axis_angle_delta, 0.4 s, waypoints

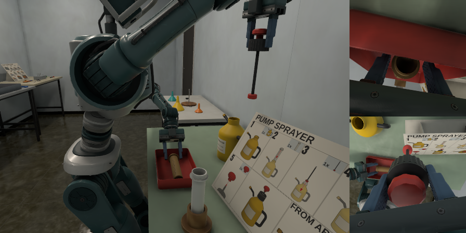R 472 -135 482, 0 0 -100, 36 -93 0, 57. L 245 46 28, -1 -68 -73, 100 -2 1, 52. Base. Camera 132 -750 448, 14 95 -29, 99 -14 1

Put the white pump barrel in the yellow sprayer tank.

right position: 0.0 0.0 0.0; gripper: 4.6
left position: 0.1 -1.3 5.1; rotation: 0.10 0.80 0.60 7.5
base: 0.0 0.0 0.0
